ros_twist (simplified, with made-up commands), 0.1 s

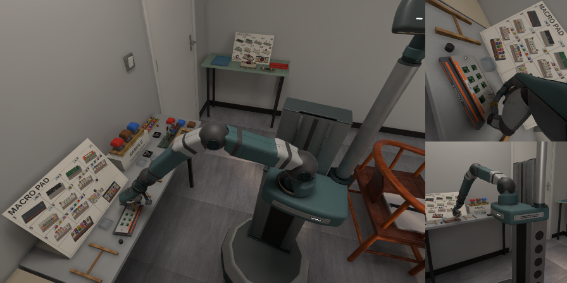R 313 -654 780, -14 -9 -99, 54 -84 0, 3, tips 15 32 108, 19 57 109, 7 43 67. Base. Camera 696 -69 1691, -69 -31 -65, -41 91 1

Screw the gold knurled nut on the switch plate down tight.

twist: {linear: {x: -0.002, y: 0.005, z: 0.001}, angular: {x: 0.21, y: -0.58, z: -0.87}}
gripper: {position: 0.000}
thumb: {thumb_x: 0.000, thumb_y: 0.000, thumb_z: 0.000}
index: {index_x: 0.000, index_y: 0.000, index_z: 0.000}
middle: {middle_x: 0.000, middle_y: 0.000, middle_z: -0.010}
cmd_vel: {linear: {x: 0.000, y: 0.000}, angular: {z: 0.00}}
